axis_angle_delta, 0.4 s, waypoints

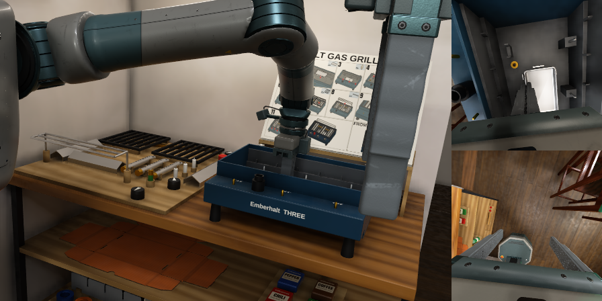R 668 -95 361, 0 0 -100, 0 -100 0, 128. L 502 599 57, -1 1 -100, 13 99 1, 2. Base. Camera 644 -469 468, -26 92 -27, 95 29 8

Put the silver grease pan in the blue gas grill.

right position: 0.0 0.0 0.0
left position: 0.0 0.0 0.0; rotation: -0.24 0.97 0.00 0.8; gripper: 1.2
base: 0.0 0.0 0.0
